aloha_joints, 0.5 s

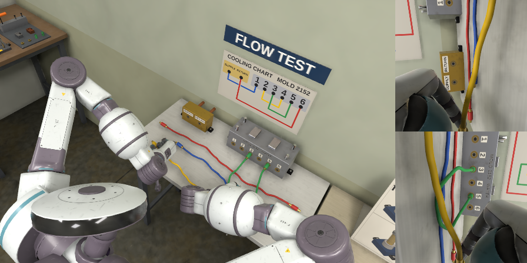R joints 158 37 -128 141 44 -108 67, 612 -240 62, 23 -83 -51, 97 23 5, 1, tips 20 42 153, 24 73 156, 9 54 81. L joints 158 37 -127 141 43 -107 66, 616 225 67, 26 81 -52, -96 27 -6, 1, tips 20 -43 154, 24 -74 156, 9 -55 80. Torso joints 289. Base. Camera 25 -362 1080, 57 37 -74, 60 -80 7
[2.752, 0.638, -2.218, 2.465, 0.756, -1.874, 1.154, 0.01, 0.020, -0.043, 0.154, 0.024, -0.074, 0.156, 0.009, -0.055, 0.080, 2.751, 0.651, -2.241, 2.465, 0.761, -1.893, 1.167, 0.01, 0.020, 0.042, 0.153, 0.024, 0.073, 0.156, 0.009, 0.054, 0.081, 0.289, 0.000, 0.000, 0.000]

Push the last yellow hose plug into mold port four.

[2.630, 0.889, -1.972, 2.484, 0.613, -1.556, 0.775, 0.00, 0.024, -0.065, 0.145, 0.027, -0.052, 0.148, 0.009, -0.056, 0.078, 2.716, 0.933, -2.092, 2.485, 0.613, -1.563, 0.789, 0.00, 0.024, 0.064, 0.146, 0.028, 0.051, 0.148, 0.009, 0.056, 0.078, 0.289, 0.000, 0.000, 0.000]
